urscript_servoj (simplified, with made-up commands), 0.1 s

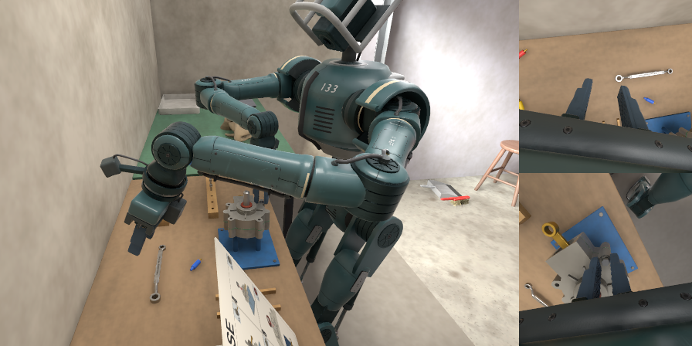R joints 88 4 -94 109 -93 87 -134, 302 62 136, -1 0 -100, -86 51 0, 15. L joints 86 46 -76 78 -95 75 -1, 615 253 221, 35 -23 -91, -53 -85 1, 38. Torso joints 419. Base. Camera 606 782 598, -34 -83 -44, -93 37 2
right: servoj([1.5326, 0.0733, -1.6343, 1.9017, -1.6227, 1.5222, -2.3431])
right: rq_move(220)
left: servoj([1.4942, 0.8007, -1.3292, 1.3637, -1.6507, 1.3131, -0.0109])
left: rq_move(168)
set_torso([0.419])
set_base([0.000, 0.000, 0.0000])

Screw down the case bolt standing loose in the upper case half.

right: servoj([1.5331, 0.0733, -1.6349, 1.9009, -1.6224, 1.5214, -2.3644])
set_base([0.000, 0.000, 0.0001])
